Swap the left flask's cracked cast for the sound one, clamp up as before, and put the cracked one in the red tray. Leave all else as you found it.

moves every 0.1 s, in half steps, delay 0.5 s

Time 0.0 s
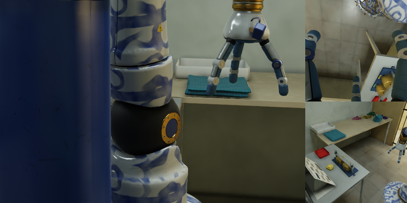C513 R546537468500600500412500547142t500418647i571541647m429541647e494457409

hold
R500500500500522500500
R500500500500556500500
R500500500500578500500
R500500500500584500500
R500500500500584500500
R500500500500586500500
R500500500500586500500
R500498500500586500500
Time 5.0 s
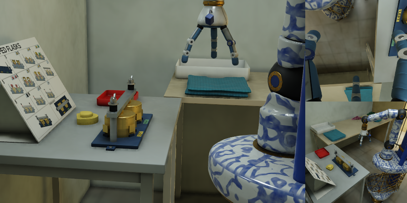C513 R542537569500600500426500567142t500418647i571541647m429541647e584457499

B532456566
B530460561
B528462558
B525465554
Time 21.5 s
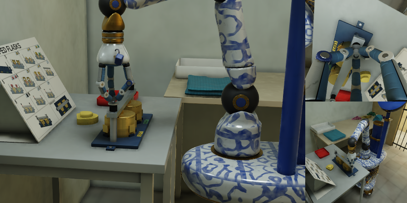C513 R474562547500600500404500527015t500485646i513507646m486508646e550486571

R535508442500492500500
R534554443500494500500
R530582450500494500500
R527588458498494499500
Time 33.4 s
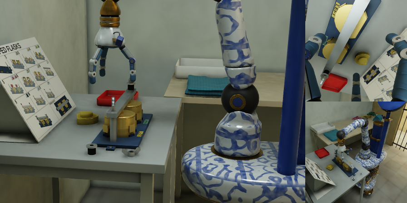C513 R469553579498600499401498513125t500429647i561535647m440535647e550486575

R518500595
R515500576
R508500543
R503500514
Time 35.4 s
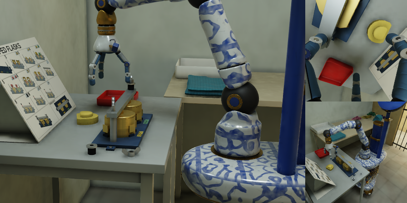C513 R465562616500600500401500512123t500432647i561535647m439535647e539490586

R466500531e470516528
R457500515t500502500e467518526
R457500494502500501500
R461500475t500505501
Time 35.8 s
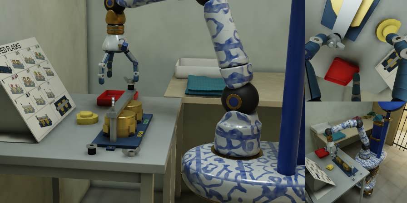C513 R470562623500600499401500513126t500428646i561535647m439535647e541490587

R477500462t500506502
R495500456t500506502
R515498458t500505501
R532498466t500502500
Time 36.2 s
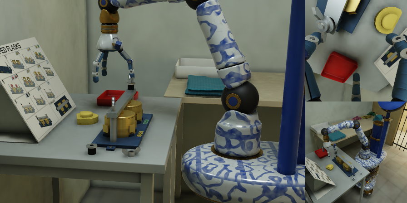C513 R463562627501600499401501513128t500424645i561535647m439535647e536492592

R542498486
R544498505t500497500
R539498525t500496499
R526498538t500494499
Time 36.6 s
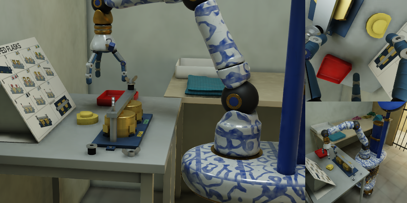C513 R460562619500600500401500512124t500432647i561535647m439535647e534493590

R506500546t500494499
R487500546t500495499
R468500534
R459500516
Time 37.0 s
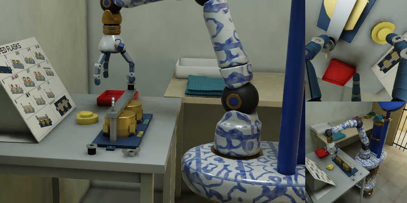C513 R468562617500600500401500513121t500435648i561535647m439535647e541489586

R456500495t500503501
R461500480t500505501
R474500462t500506501
R491500454t500506501
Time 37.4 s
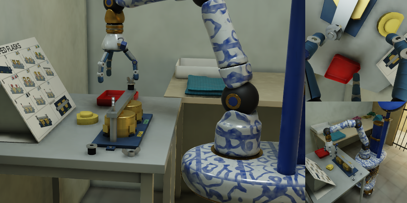C513 R468562626500600500401500513127t500426646i561535647m439535647e540490589

R514498456t500505501
R529498466
R541498484
R544498502t500498500
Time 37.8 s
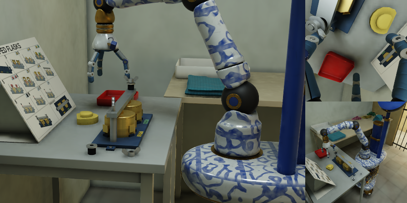C513 R460562623500600500401500512126t500427646i561535647m439535647e533493591

R540498523t500496500
R527498536t500494499
R508500543t500494499
R490500546t500495499
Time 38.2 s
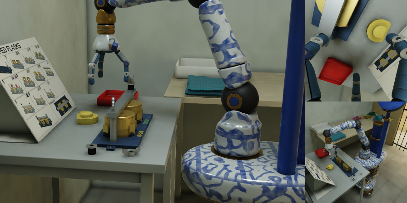C513 R463561616500600500401500512122t500434647i561535647m439535647e537491587

R470500536
R458500521
R455500500t500503501
R461500480t500505501
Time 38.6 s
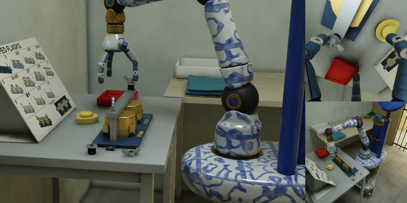C513 R470561621500600500401500513124t500431647i561535647m439535647e543489586

R473500464t500506501
R489500455t500507501
R512498455
R529498466t500502500
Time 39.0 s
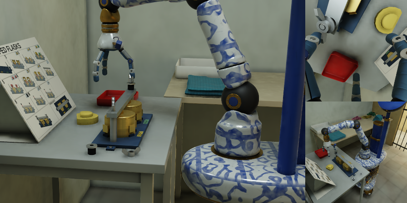C513 R464561627500600500401500513128t500424646i561535647m439535647e537492591

R540498483
R543498499t500498500
R540498519t500496500
R530498536t500495499
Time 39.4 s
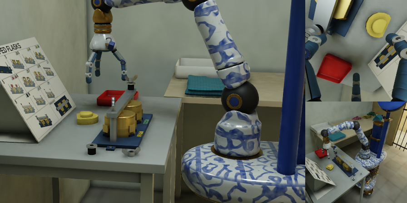C513 R460561620500600500401500512124t500431647i561535647m439535647e534493590

R510500544t500494499
R491500547t500495499
R472500537
R460500522
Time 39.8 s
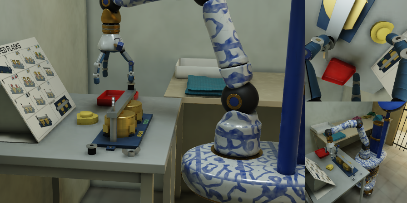C513 R468561617500600500401500512121t500435647i561535647m439535647e541489586

R455500500
R460500481t500504501
R472500466t500506501
R488500456t500506501
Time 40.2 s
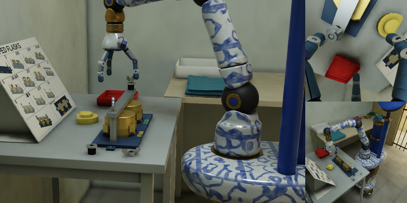C513 R468561625500600500401500513127t500426646i561535647m439535647e541490588

R509498456t500505501
R525498464
R539498480
R544498498t500498500
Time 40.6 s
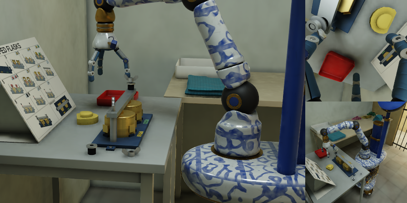C513 R460561625500600500401500513127t500426646i561536647m439535647e534493591

R540498519t500497500
R533500530t500497500
R525500523
R521500508
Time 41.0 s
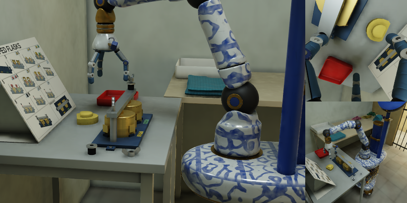C513 R463561617500600500401500512122t500433647i561535647m439535647e537491587

R513498501
hold
hold
hold
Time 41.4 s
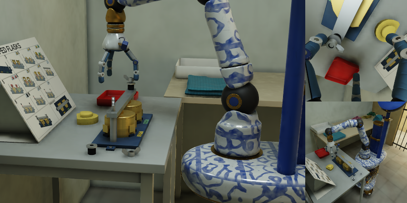C513 R471561621500600500401500513124t500430647i561535647m439535647e543489586

R504502500t500506500i496498500m504497500
R508502498500502500500t500511500i491495500m508495500
R511500498500504500500t500511500i491494500m509494500
R513500499500506500500t500507500i491494500m509494500
R513500499500506500500t500504500i491494500m509494500
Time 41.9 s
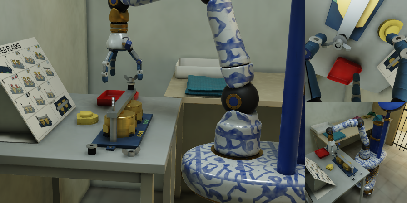C513 R473560621500600500401500513125t500430647i561535647m439535647e545488585

R514500497500506500500t500504500i490495500m510495500
R514500497t500505500i490495500m510495500
R513502499498504499500t500507500i490494500m510495500
R513502499498506499500t500508500i490494500m510494500
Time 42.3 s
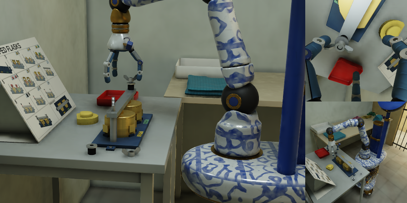C513 R475561621500600500401500514105t500440647i553530647m447530647e546487584

R513500499500506500500t500508500i490494500m511494500
R514500497t500510500i490494500m510494500
R514500497500504500500t500512499i495497499m505497499
R511500498500504500500t500513499i496498499m504498499
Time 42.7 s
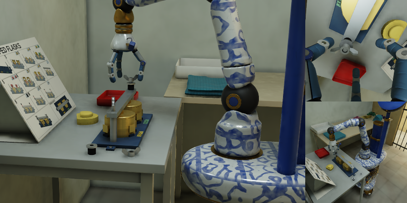C513 R477561620500600500402500518087t500445647i543525647m457525647e548487583

R511500498500504500500t500502499i496498499m504497499
R510502499501504498500t500503499i491495498m508495498
R507500500t500504500i499500500m500500501
R504500500500502500500t500504500i499499500m501500500
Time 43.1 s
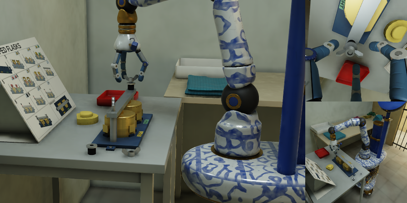C513 R480561620500600500402500521061t500455647i531518647m470518647e550486582

Rt500500501i504502501m496502501
Rt500499500i501501500m499500500
Rt500501500i502501500m498501500
Rt500502500i501501500
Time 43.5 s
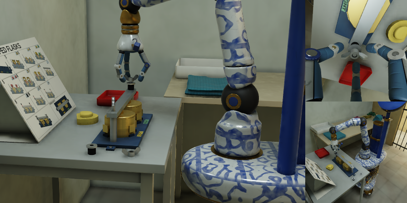C513 R482562620500600500403500524046t500464646i525515646m475514646e552486581

hold
Rt500502500i499499500m502499500
R501498498500502500500t500507500i494496500m507496500
R501498498500504500500t500512500i491495500m510495500
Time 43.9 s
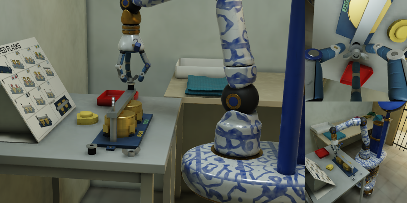C513 R483562620500600500403500525046t500468646i526515646m474515646e553486581

Rt500511500i491495500m510494500
Rt500511500i491495500m509495500
Rt500502499i497498499m504498499
Rt500501500i499500500m501499500
Ri497498500
Rt500504499i496498499m504497498
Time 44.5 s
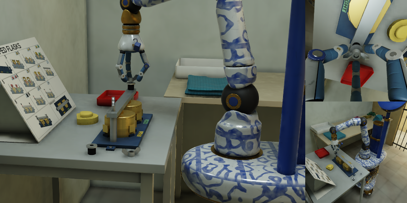C513 R483561619500600500404500527034t500475647i522513646m479512646e553486581

Rt500507498i492496497m509495496
Rt500506497i493497496
Rt500505498i493497497m509495496
hold
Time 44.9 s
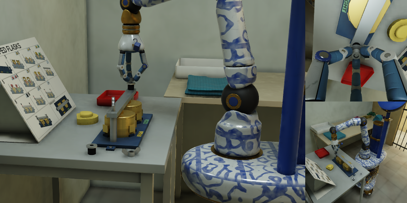C513 R483562619500600500404500527019t500483646i516509646m485509646e553486581

Ri494497497
hold
R500494500t500505498
R497474501
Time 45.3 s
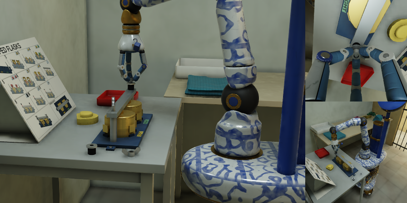C513 R483562619500600500404500527015t500485646i513507646m486508646e553486581

R492452505
R475450520500496500500
R456466536498492499500
R449516543498492499500
